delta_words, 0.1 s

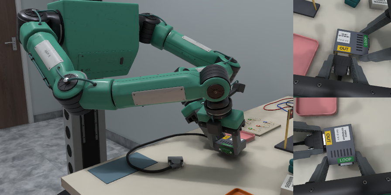R 215 312 730, 25 92 31, 75 1 -66, 60. L 210 311 803, 50 74 -45, -68 2 -73, 39. Camera 346, 0 23 97, 100 1 0

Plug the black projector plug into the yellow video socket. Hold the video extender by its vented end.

R right 1 tipaway 0 close 10 L left 2 away 1 tipaway 0 close 10
